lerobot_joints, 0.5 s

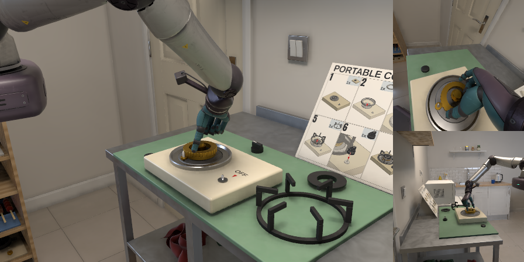R joints 53 82 52 88 -22 37 -57, 515 2 967, -29 22 -93, 62 78 -1, 58, tips 15 -3 125, 16 96 125, 7 43 74, -10 40 66, -21 39 59. Torso joints 904. Base. Camera 81 -839 1337, 43 84 -34, 88 -47 -5
{"j1.pos": 52.6, "j2.pos": 81.8, "j3.pos": 51.9, "j4.pos": 88.4, "j5.pos": -22.2, "j6.pos": 36.5, "j7.pos": -57.4, "grip.pos": 60, "thumb_x.pos": 15.3, "thumb_y.pos": -3.2, "thumb_z.pos": 124.7, "index_x.pos": 15.6, "index_y.pos": 95.9, "index_z.pos": 125.5, "middle_x.pos": 6.5, "middle_y.pos": 43.4, "middle_z.pos": 73.8, "ring_x.pos": -9.8, "ring_y.pos": 40.2, "ring_z.pos": 65.7, "little_x.pos": -21.2, "little_y.pos": 39.0, "little_z.pos": 59.1, "t1.pos": 904.2, "forward.pos": 0.0, "left.pos": 0.0, "turn_left.pos": 0.0}

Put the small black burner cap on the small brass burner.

{"j1.pos": 53.7, "j2.pos": 74.0, "j3.pos": 47.3, "j4.pos": 105.7, "j5.pos": -16.6, "j6.pos": 10.2, "j7.pos": -42.1, "grip.pos": 35, "thumb_x.pos": 15.3, "thumb_y.pos": 11.6, "thumb_z.pos": 124.8, "index_x.pos": 15.6, "index_y.pos": 79.1, "index_z.pos": 125.5, "middle_x.pos": 6.5, "middle_y.pos": 43.4, "middle_z.pos": 73.9, "ring_x.pos": -9.9, "ring_y.pos": 40.2, "ring_z.pos": 65.8, "little_x.pos": -20.9, "little_y.pos": 39.0, "little_z.pos": 59.2, "t1.pos": 904.2, "forward.pos": -0.2, "left.pos": 0.2, "turn_left.pos": 0.0}
